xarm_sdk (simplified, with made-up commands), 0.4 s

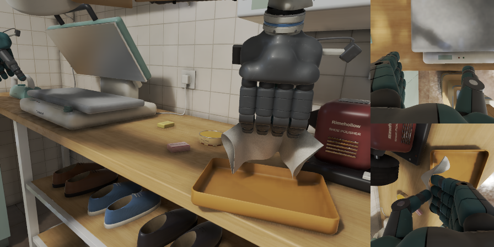R 552 -715 1000, 34 14 -93, -86 -36 -37, 0, tips 0 -16 178, 43 7 182, 14 7 182, -14 7 182, -43 7 182. L 441 406 1032, 41 0 -91, 0 -100 0, 156, tips 0 97 180, 43 -93 183, 14 -93 183, -14 -93 183, -43 -93 183. Camera 68 -901 1115, 74 63 -24, 65 -76 3
right.set_servo_cartesian([551.6, -714.9, 1000.5, -158.5, -0.2, -67.6])
right.set_gripper_position(0)
right.move_thumb(0.0, -15.7, 178.0)
right.move_index(42.7, 6.6, 182.5)
right.move_middle(14.2, 6.6, 182.5)
right.move_ring(-14.2, 6.6, 182.5)
right.move_little(-42.7, 6.6, 182.4)
left.set_servo_cartesian([440.8, 405.8, 1031.7, -179.9, -23.9, -0.1])
left.set_gripper_position(850)
left.move_thumb(0.0, 96.6, 180.2)
left.move_index(42.7, -93.4, 183.4)
left.move_middle(14.2, -93.4, 183.4)
left.move_ring(-14.2, -93.4, 183.4)
left.move_little(-42.7, -93.4, 183.4)

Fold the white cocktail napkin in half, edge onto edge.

right.set_servo_cartesian([548.8, -712.7, 987.5, -158.5, -0.2, -67.6])
right.move_thumb(0.0, -13.7, 177.3)
right.move_index(42.7, 4.6, 181.6)
right.move_middle(14.2, 4.6, 181.6)
right.move_ring(-14.2, 4.6, 181.6)
right.move_little(-42.7, 4.6, 181.6)
left.set_servo_cartesian([440.6, 405.9, 1031.6, -180.0, -24.0, -0.1])
